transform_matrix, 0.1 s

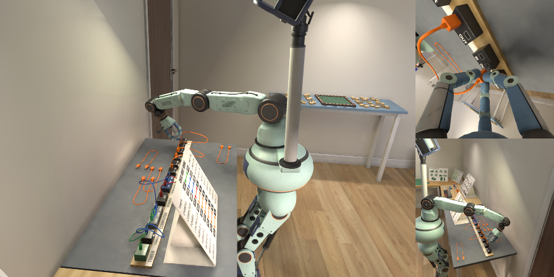R 481 -310 78, -59 0 -80, 38 -88 -28, 8, tips 0 -17 145, 3 2 144, -13 8 146. Base. Camera 201 1372 843, 6 -91 -41, -100 -8 4
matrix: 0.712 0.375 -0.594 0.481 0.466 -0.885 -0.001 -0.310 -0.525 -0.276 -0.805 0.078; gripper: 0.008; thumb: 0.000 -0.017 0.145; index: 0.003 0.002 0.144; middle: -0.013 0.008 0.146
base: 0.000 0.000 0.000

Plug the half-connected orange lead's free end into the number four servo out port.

matrix: 0.703 0.366 -0.610 0.479 0.462 -0.887 0.000 -0.309 -0.540 -0.282 -0.793 0.078; gripper: 0.000; thumb: 0.000 -0.014 0.144; index: 0.002 0.001 0.143; middle: -0.010 0.004 0.144
